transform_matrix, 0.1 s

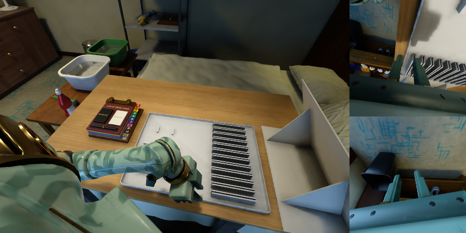R 23 -443 456, 10 -41 -91, 79 59 -18, 30. L 314 105 848, 24 -44 -87, 88 47 1, 24. Base. Head 39 46. Camera 134 51 1360, 54 44 -72, 63 -78 0
right matrix: -0.610 0.786 0.101 0.023 0.693 0.591 -0.413 -0.443 -0.384 -0.182 -0.905 0.456; gripper: 0.030
left matrix: -0.407 0.881 0.241 0.314 0.764 0.472 -0.440 0.105 -0.502 0.005 -0.865 0.848; gripper: 0.024
base: 0.000 0.000 0.000
head: 0.681 0.802

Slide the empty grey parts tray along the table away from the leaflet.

left matrix: -0.405 0.882 0.242 0.314 0.764 0.471 -0.441 0.104 -0.503 0.006 -0.864 0.844; gripper: 0.023
head: 0.679 0.803
